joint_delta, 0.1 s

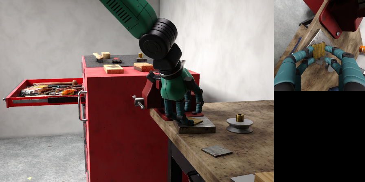R joints 43 59 77 -129 -25 100, 627 -422 47, 55 -7 -83, 83 -10 55, 29, tips 18 -23 147, 18 22 146, -18 23 147, -18 -23 147. Torso joints 888. Camera -155 -789 281, 81 56 -19, 57 -82 0

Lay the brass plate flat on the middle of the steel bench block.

R496509479481495525501t500500499i500500500m500499500r500500500
